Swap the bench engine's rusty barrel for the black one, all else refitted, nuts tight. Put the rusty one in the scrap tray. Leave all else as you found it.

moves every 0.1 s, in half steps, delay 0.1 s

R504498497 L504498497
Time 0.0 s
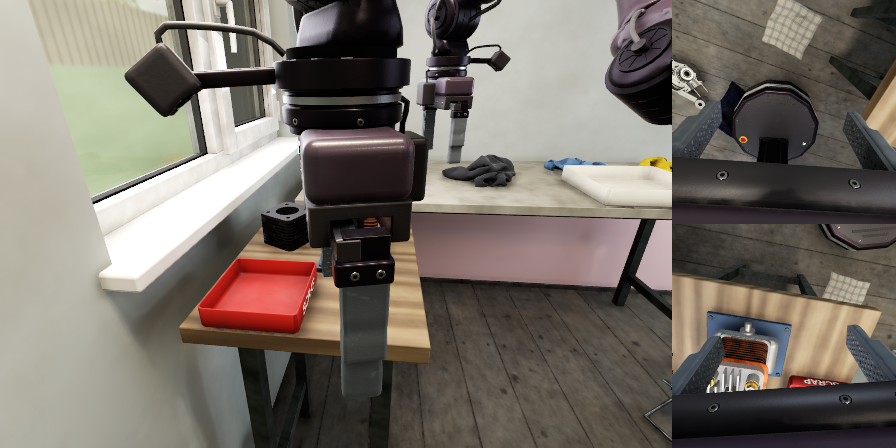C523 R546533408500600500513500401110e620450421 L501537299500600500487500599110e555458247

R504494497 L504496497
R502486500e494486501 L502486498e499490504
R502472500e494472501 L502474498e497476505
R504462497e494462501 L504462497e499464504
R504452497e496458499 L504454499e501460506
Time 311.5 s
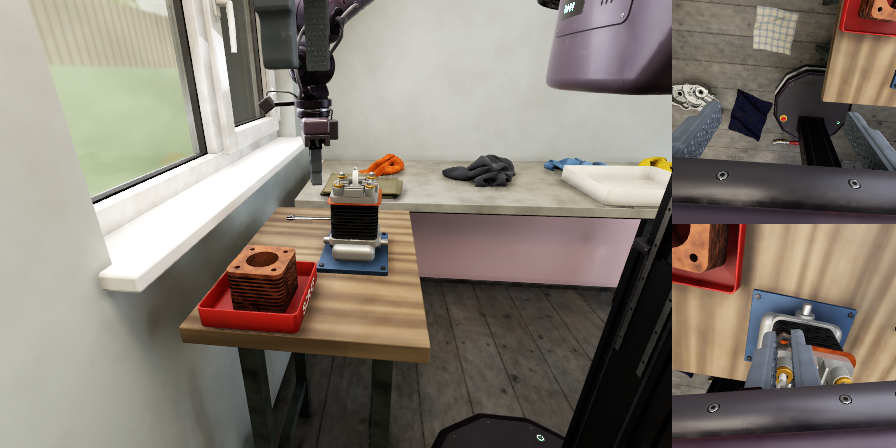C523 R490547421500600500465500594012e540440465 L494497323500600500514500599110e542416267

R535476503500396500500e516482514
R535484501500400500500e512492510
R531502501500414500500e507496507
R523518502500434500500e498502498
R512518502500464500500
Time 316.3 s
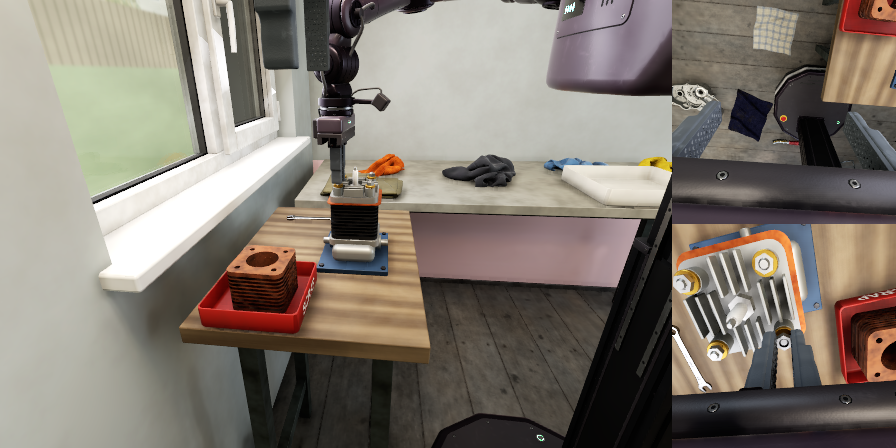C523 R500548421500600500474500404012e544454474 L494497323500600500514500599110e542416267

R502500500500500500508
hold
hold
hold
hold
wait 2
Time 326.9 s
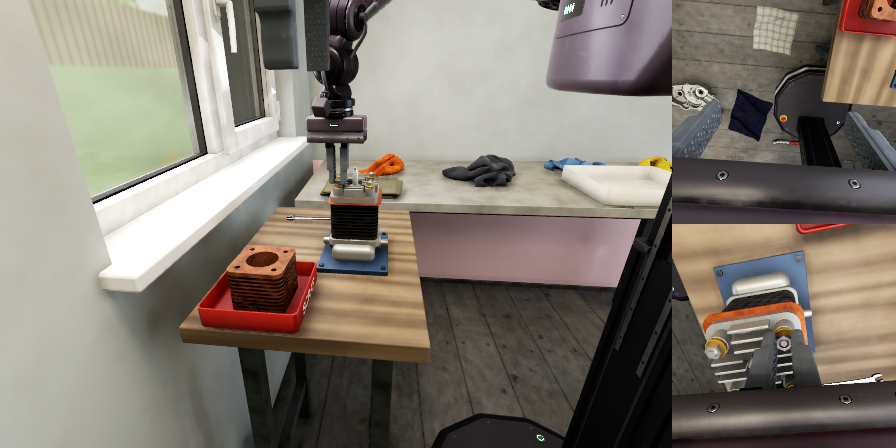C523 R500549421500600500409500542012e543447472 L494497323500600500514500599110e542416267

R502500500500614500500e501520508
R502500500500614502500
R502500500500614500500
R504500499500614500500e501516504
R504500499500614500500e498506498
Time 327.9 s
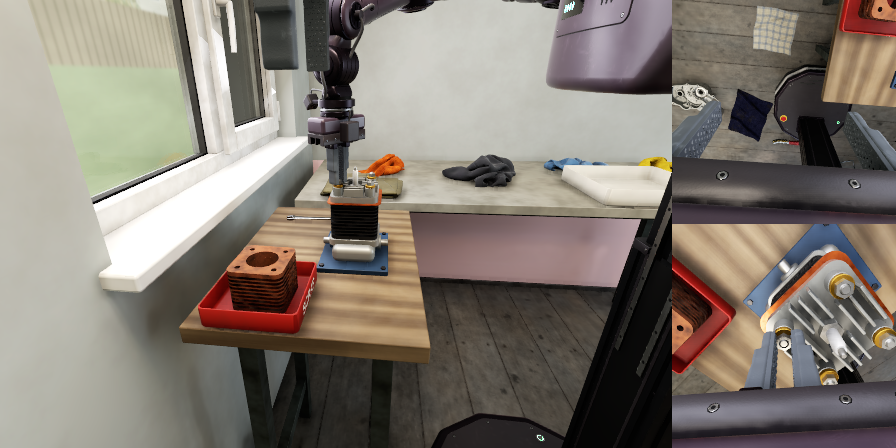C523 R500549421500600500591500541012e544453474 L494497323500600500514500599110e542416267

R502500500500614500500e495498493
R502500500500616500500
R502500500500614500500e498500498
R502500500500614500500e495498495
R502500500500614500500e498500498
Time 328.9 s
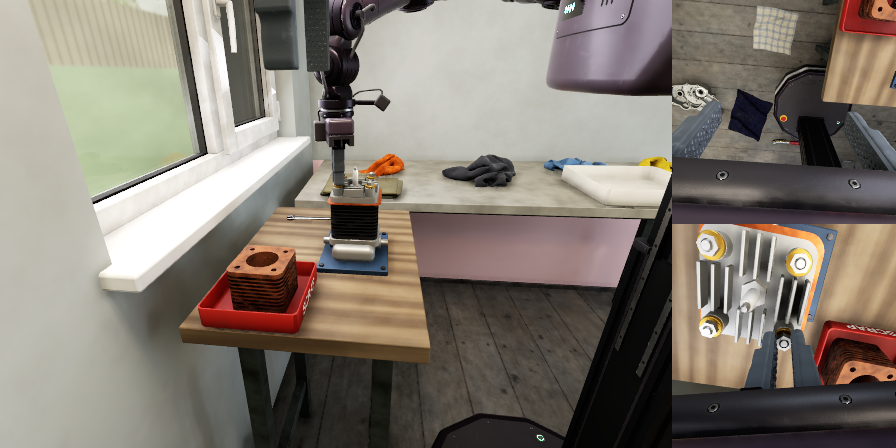C523 R500549421500600500492500400012e544455474 L494497323500600500514500599110e542416267

R502500500500524500500
hold
hold
hold
R502498502500490500500e498492498
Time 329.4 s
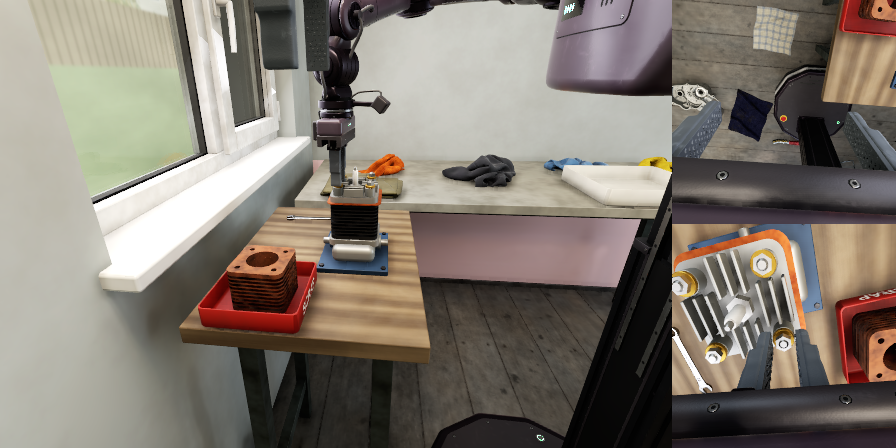C523 R500549421500600500473500404020e544456474 L494497323500600500514500599110e542416267

R502498502500450500500e495486493
R502498500500408500500
R504498499500390500500
R504498499500386500500e494476491
R502500500500386500500
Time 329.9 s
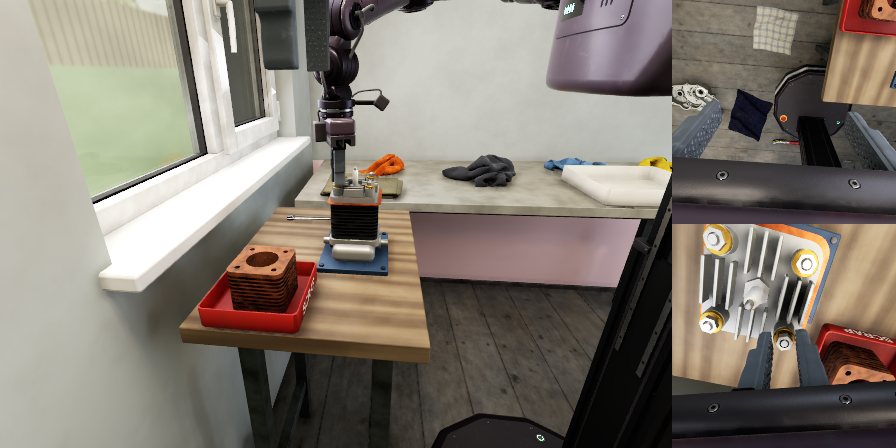C523 R500549421500600500541500409020e544451473 L494497323500600500514500599110e542416267

R502498500500386500500
R502498500500386500500e494478489
R502498500500386500500
R502498502500386500500
R502498500500386500500e496478490
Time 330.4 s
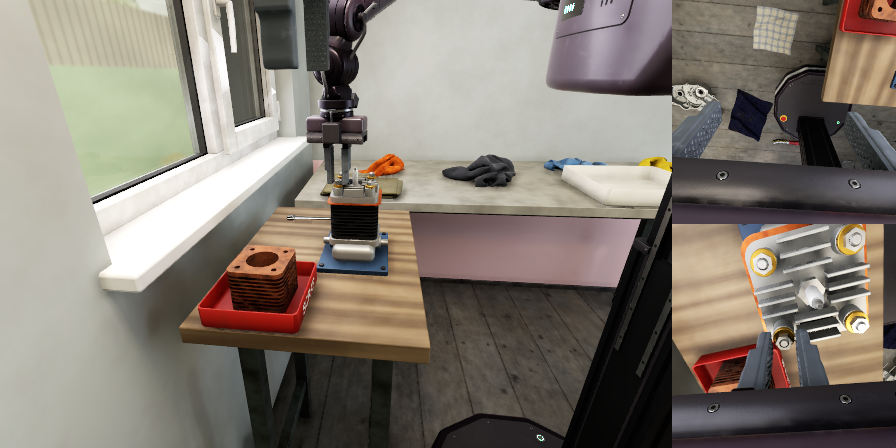C523 R500549421500600500600500494020e543445471 L494497323500600500514500599110e542416267

R502500500500386500500
R502498500500386500500e494478485
R502498500500386500500e497488492
R502498502500386500500
R504500501500386500500e500502502
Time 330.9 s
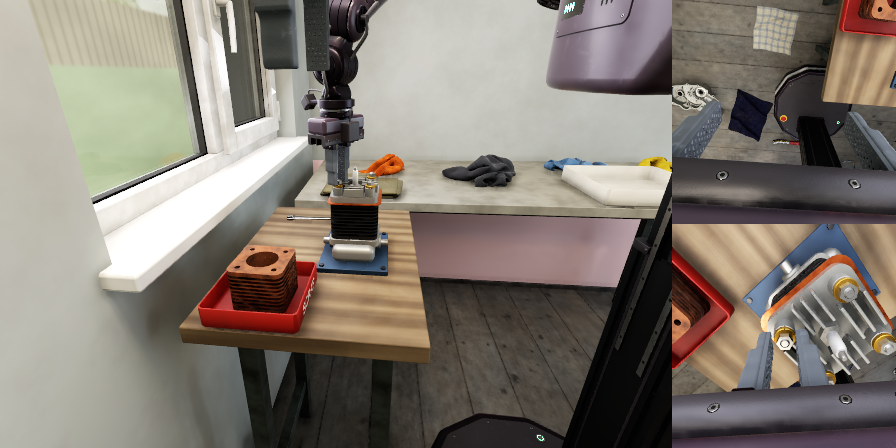C523 R500549421500600500552500585020e542441468 L494497323500600500514500599110e542416267

R502498500498384500500
R504500501500386500500e498506500
R502498502500386502500
R504500499500386500500e498504498
R502498500500386500500
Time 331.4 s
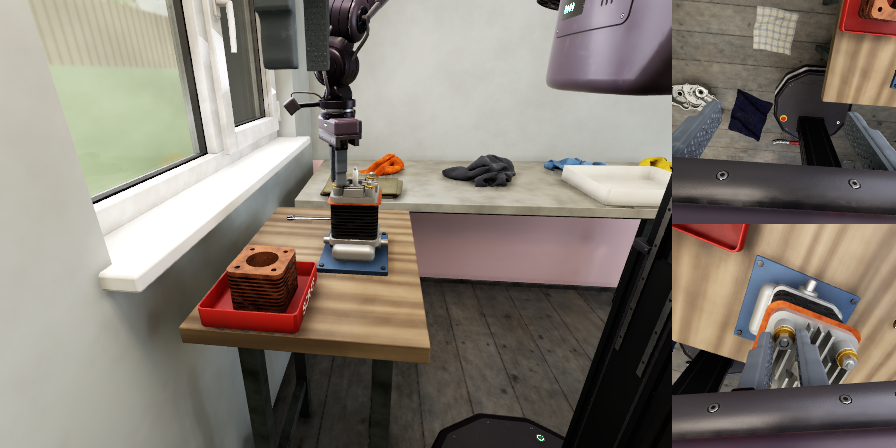C523 R500549421500600500448500585020e542441469 L494497323500600500514500599110e542416267

R502500502500386500500e498506500
R500498500500386500500
R502500500500386500500e495506497
R502498500500394500480
R504498501500434500500
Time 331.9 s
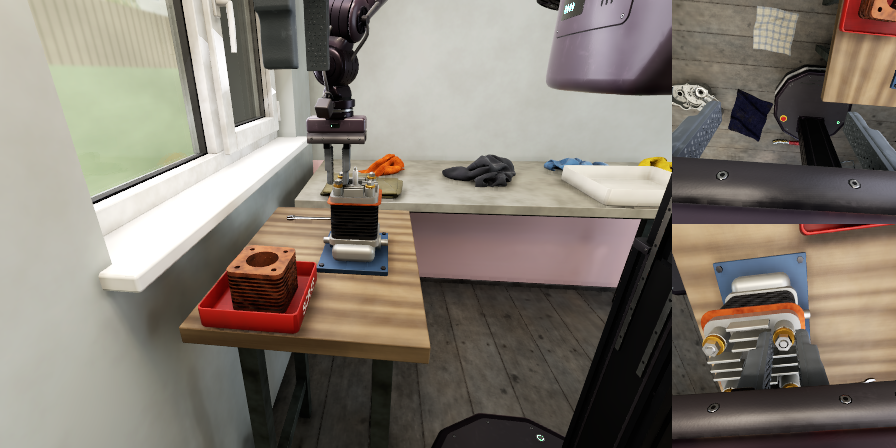C523 R500549421500600500400500494020e542441469 L494497323500600500514500599110e542416267

R502498500500476500500
hold
hold
hold
R502498502500508500500
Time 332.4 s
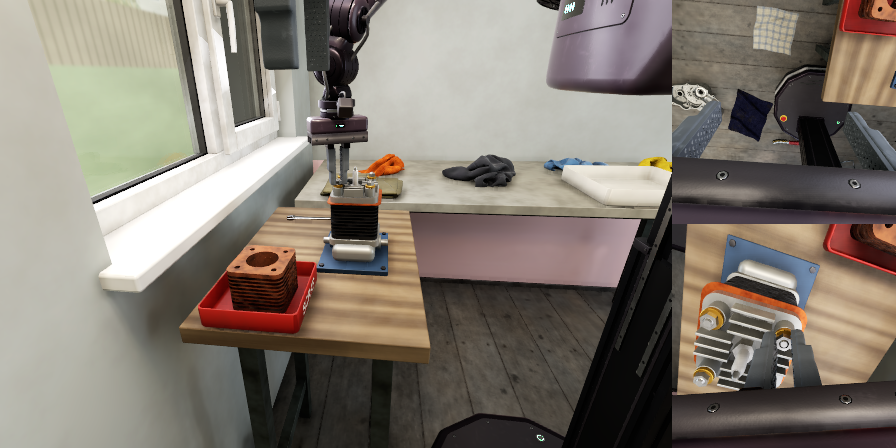C523 R500549421500600500403500475012e542440468 L494497323500600500514500599110e542416267

R502498502500548500500
R502498500500592500500
R502498502500612500500
R502498502500614500500
R502498502500614500500
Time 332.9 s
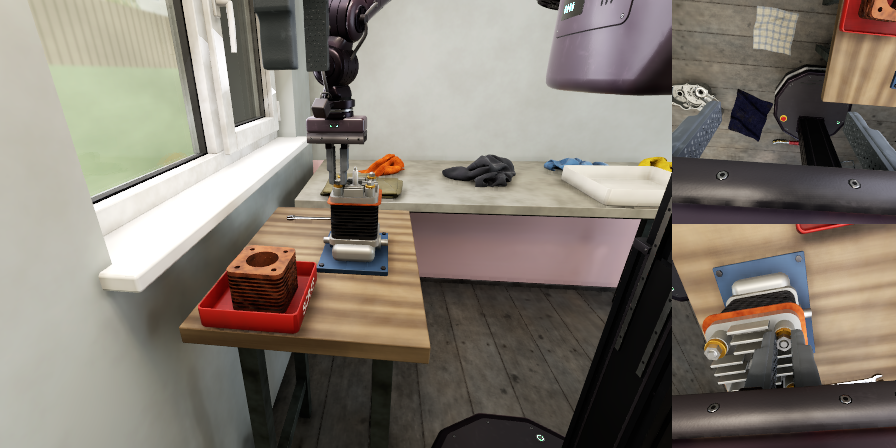C523 R500549421500600500409500542012e543446471 L494497323500600500514500599110e542416267

R502498500500614500500
R504498499500614500500
R504498499500614500500e501520506
R504498499500614500500
R504498499500614500500
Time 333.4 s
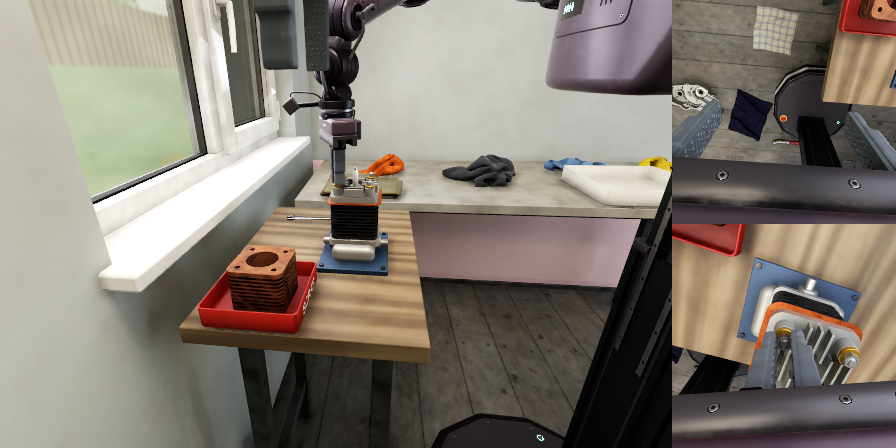C523 R499549421500600500495500600012e544452474 L494497323500600500514500599110e542416267

R504498499500614500500e498504498
R504498499500614500500e495492493
R504498499500614500500
R504500499500616500500e498502498
R504500499500616500500
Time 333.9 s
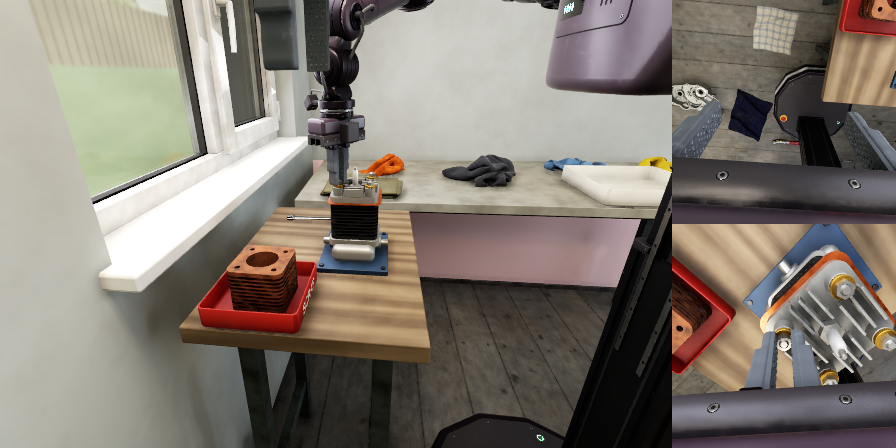C523 R500549421500600500591500540012e544453474 L494497323500600500514500599110e542416267

R504500499500614500500e495496493
R502500500500614500500e495492493
R502500500500614500500
R502500500500614500500e495502495
R502500500500614500500
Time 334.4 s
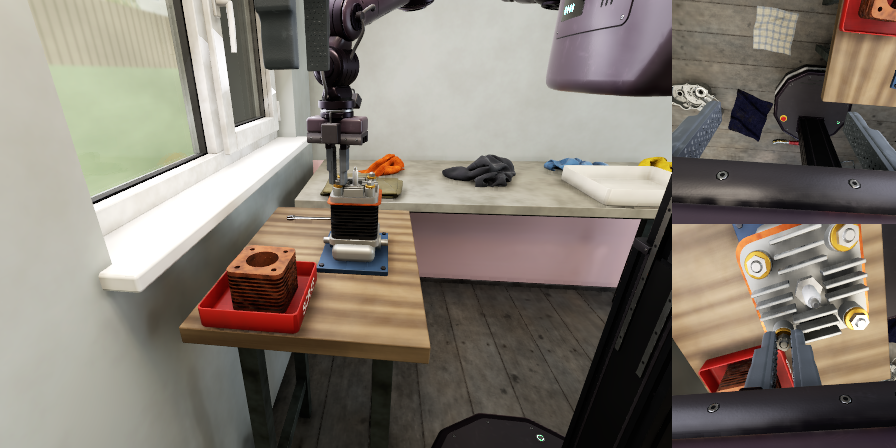C523 R500549421500600500584500446012e544453474 L494497323500600500514500599110e542416267

R502500500500614500500e498500498
R502500500500614500500e498496498
R502500500500614500500
R502500500500608500510e501514504
R502500500500566500508
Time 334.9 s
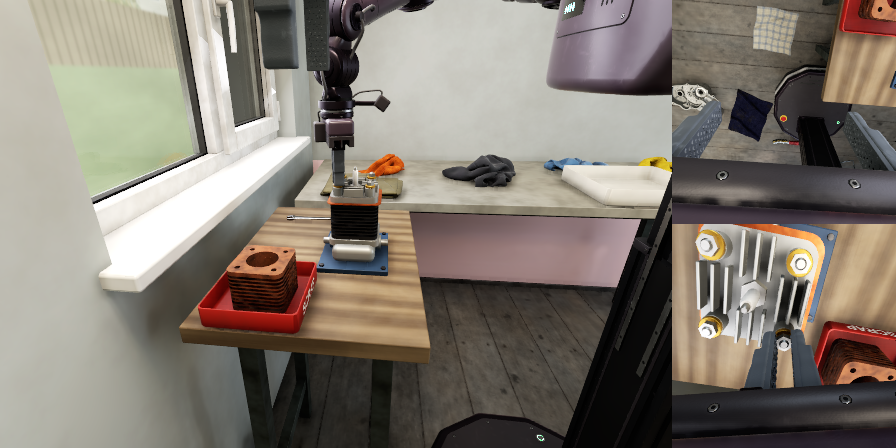C523 R500549421500600500493500400012e544454474 L494497323500600500514500599110e542416267

R502498500500522500500
hold
hold
hold
hold
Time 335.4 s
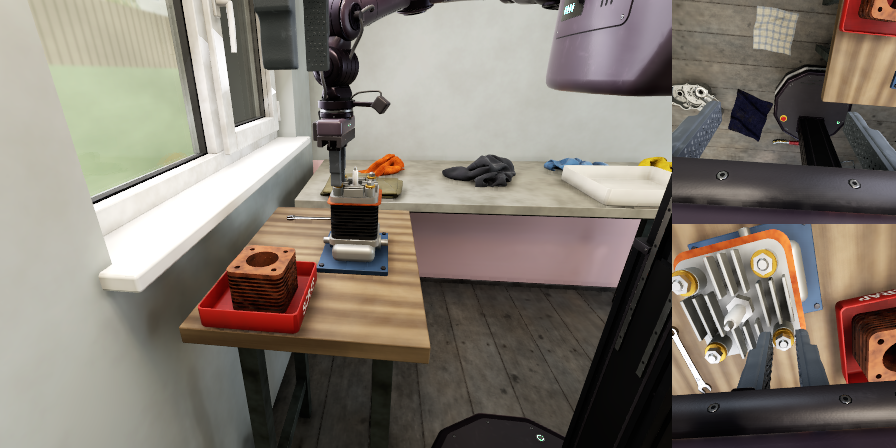C523 R500549421500600500474500404020e544455474 L494497323500600500514500599110e542416267

hold
R502500502500452500500
R502500502500404500500e495484493
R502498500500388500500
R502498498500386500500
R502498500500384500500e494478491
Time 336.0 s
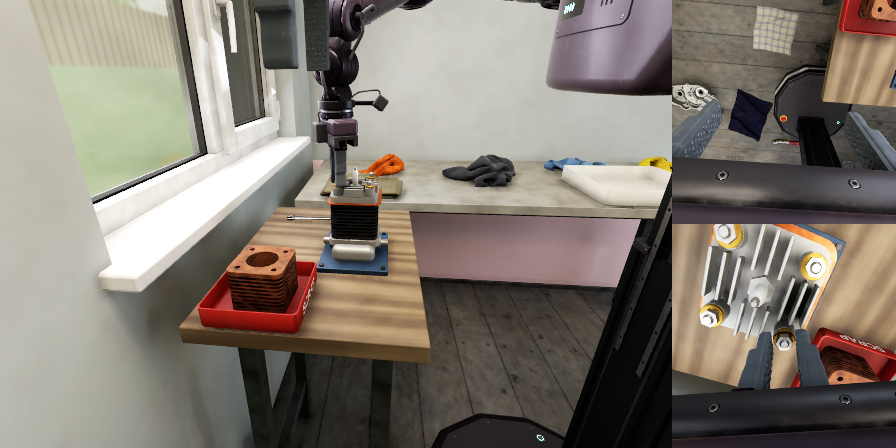C523 R499549421500600500550500413020e544451473 L494497323500600500514500599110e542416267

R504500499500386500500
R504498499500386500500e494480489
R502498502500386500500
R502500500500386500500e494478487
R502498500500386500500
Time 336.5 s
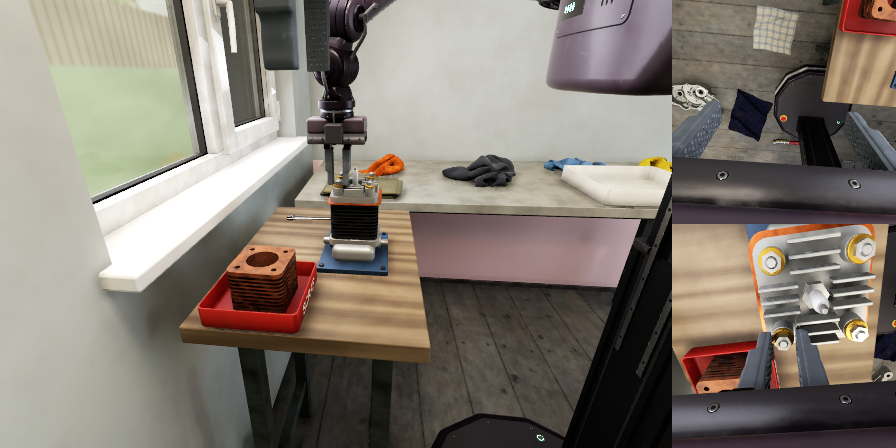C523 R500549421500600500600500504020e543445470 L494497323500600500514500599110e542416267

R502498500500386500500e496472486
R502500500498386500500e496486490
R502498500500386500500
R502498502500386500500e498502498
R502498502500386500500
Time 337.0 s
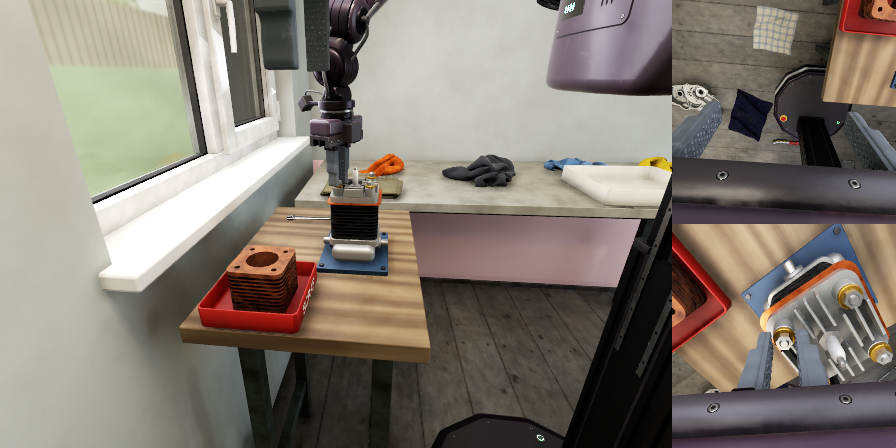C523 R500549421500600500532500595020e542441468 L494497323500600500514500599110e542416267

R502500502500386500500e498506500
R502498500500386500500
R504500499500386500500e498506500
R502498500498386500500
R502500502500384500500e498506500
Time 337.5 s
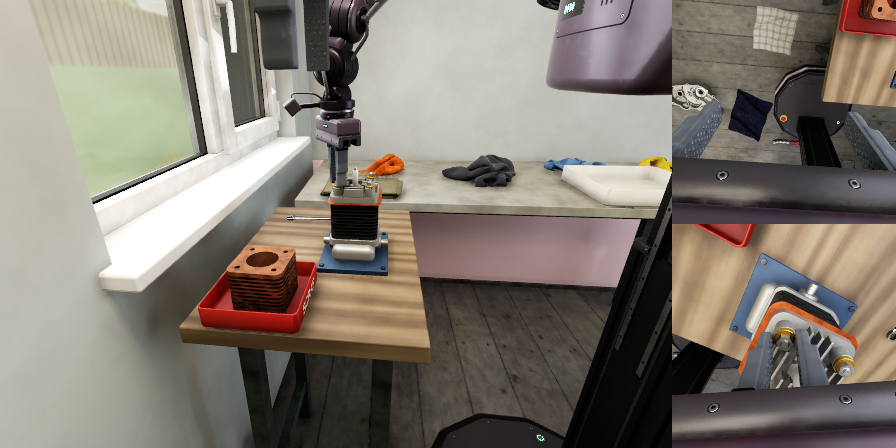C523 R500549421500600500439500579020e542441469 L494497323500600500514500599110e542416267

R502498502500386502500
R502498502500386500500e498504498
R502498500500386500500
R502500500500394500480
R502498500500434500500
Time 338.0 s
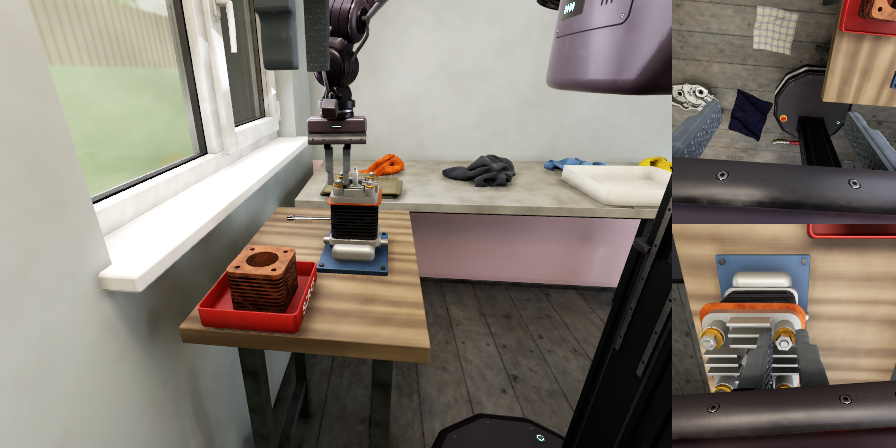C523 R499549421500600500401500485020e542440468 L494497323500600500514500599110e542416267

R504498499500476500500
hold
hold
hold
R502500500500508500500
R502500500500546500500
